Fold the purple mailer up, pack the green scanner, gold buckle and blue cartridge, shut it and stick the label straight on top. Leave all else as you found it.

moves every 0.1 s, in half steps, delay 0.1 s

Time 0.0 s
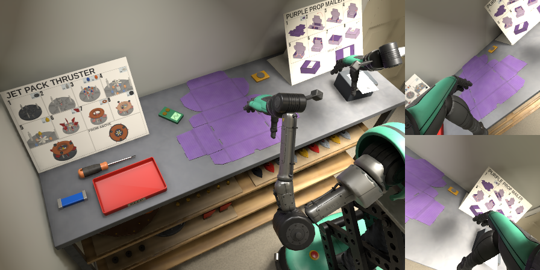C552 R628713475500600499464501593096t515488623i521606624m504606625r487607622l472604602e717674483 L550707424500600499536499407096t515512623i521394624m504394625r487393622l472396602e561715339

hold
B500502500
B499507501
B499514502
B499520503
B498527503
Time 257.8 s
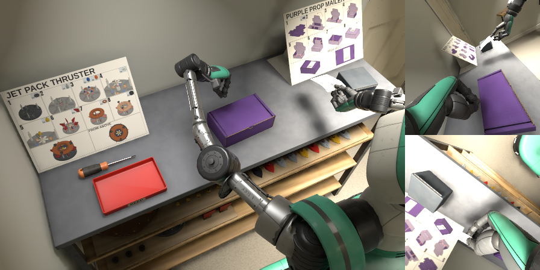C552 R619722474463511592504599490000t515540624i524550625m505551625r490542556l478542551e712701411 L519716462516599500426512434000t514460624i524452625m507450625r490459561l478459555e512689370

R396504467496494498500
R394504465496494498500
R394502465496494498500
R396502465496494500500
R396504467496494500500
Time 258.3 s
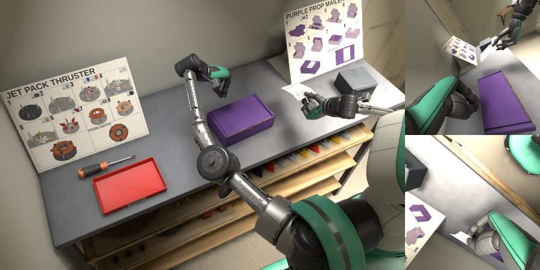C552 R590723465459515590507599487000t515540624i524550625m505551625r490542556l478542551e685711424 L519716462516599500426512434000t514460624i524452625m507450625r490459561l478459555e512689370

R396504467496494498500
R396502465496494498500
R396502465496496500500
R396504465496496500500
R396504465496494498500
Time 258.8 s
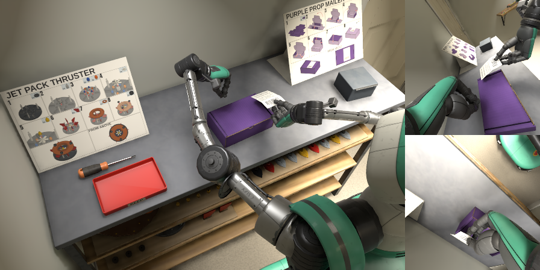C552 R561724456455519587509598483000t515540624i524550625m505551625r490542556l478542551e656712426 L519716462516599500426512434000t514460624i524452625m507450625r490459561l478459555e512689370

R404502469496492498500
R442502480
R482500492
hold
hold
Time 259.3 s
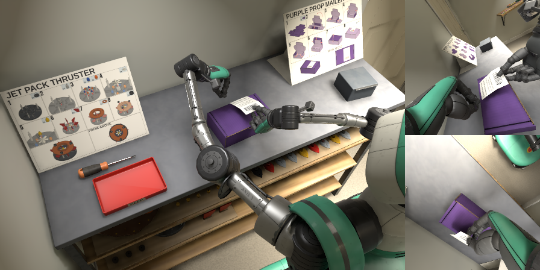C552 R548725451453521586510598482000t515540624i524550625m505551625r490542556l478542551e644711425 L519716462516599500426512434000t514460624i524452625m507450625r490459561l478459555e512689370

hold
hold
R504522508 L522514512
R510542516 L546530528
R508548514t501518493r500501500 L558536534
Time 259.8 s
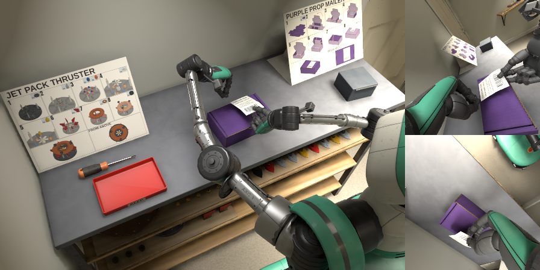C552 R549729453453521586510598482000t515540624i524550625m505551625r490542556l478542551e646713424 L523719465516599500426512434000t514460624i524452625m507450625r490459561l478459555e514690372

R504540506496500498500 L556534534
R500524502482500490500 L552536532
R498512500466500482500 L550538530
R498506502458500478500 L534552520
R498506504460500478500 L516566510
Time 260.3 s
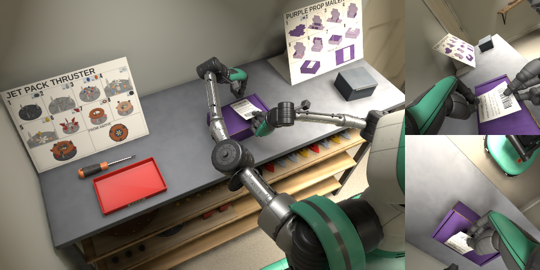C552 R549736454456543579521590462000t515540624i524550625m505550624r490543556l478542551e642712424 L537731473515599500426512434000t514460624i524452625m507450625r490459561l478459555e523693378

R498504502476500486500 L504560504
R500502498492500494500t501519492m501494496 L500540502
L500520500
Lt501494498i500499500m499502499
Rm499494497 Lt501489496i499502499m499504498r500500499l501500499
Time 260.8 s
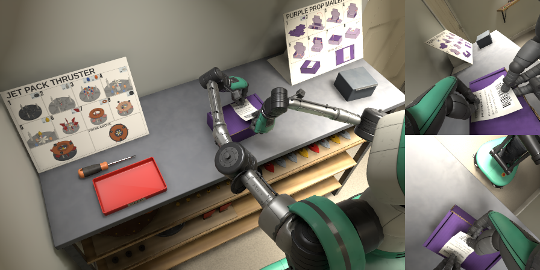C552 R549737453459555573526584452000t515540624i524550625m507550625r490543556l478542551e638710423 L537739474516599501426512434000t515460624i523452625m506450625r490459561l478459555e524697378

Lt502486495i498504498m499505497r500499497l500499498
Lt502487496
Lr500499497l500499498
L500510498l500500498
L506510490r500499498e478510484
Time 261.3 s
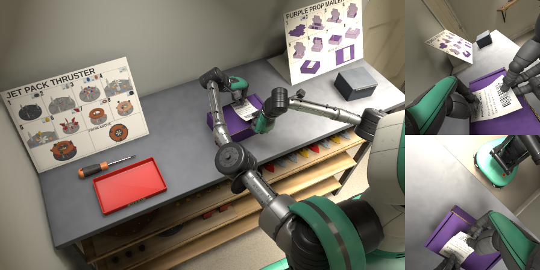C552 R549737454459555573527584452000t515540624i524550625m506550625r490543556l478542551e638710423 L537739473516599501426512434000t514458624i523453625m506451624r490458557l478458552e524697378

L512510480t502488496l500500499
L514510472m500505498
L516508468
L516508468
L514508470
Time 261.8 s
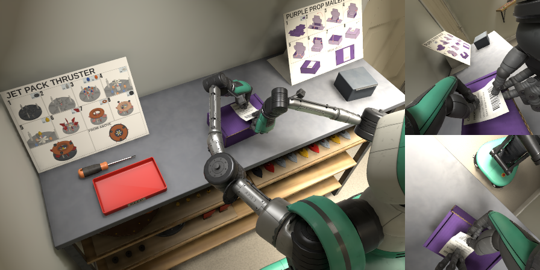C552 R549737454459555573527583452000t515540624i524550625m506550625r490543556l478542551e638710423 L541739467515599502426512434000t513457624i523453625m506450625r490457556l478458551e515702370

L510510480
Li499503498
hold
hold
hold
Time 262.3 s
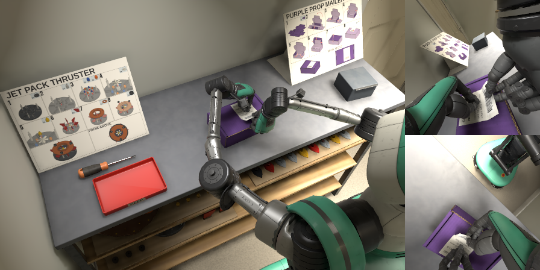C552 R549737454459555573527583451000t515540624i524550625m506550625r490543556l478542551e638710423 L542739465516599501426512434000t514457624i522453625m506450625r490457556l478458551e513703368

Lt503489496
Lt502490496i500503499m499505498
hold
hold
R498496502
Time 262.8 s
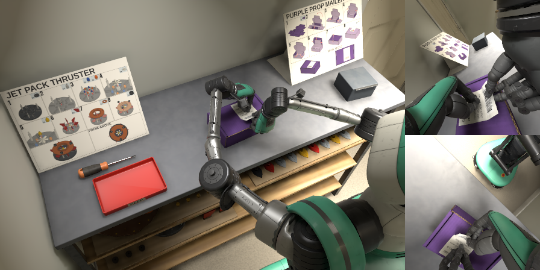C552 R549737454459555573527583451000t515540624i524550625m506550625r490543556l478542551e638710423 L542739465516599501426512434000t514457623i524452625m505450625r490457556l478458551e513703368

R498492502t501515494i498494497m499495497 Li499503498
R500492500t500505498i499498499m500498499 Lm500505497
Rt500499500i500500499m501500500 Lt502489496i498503498
Rt500498500i500501500m500501500
Rt500498500i500501500m500501499 Lt502489496
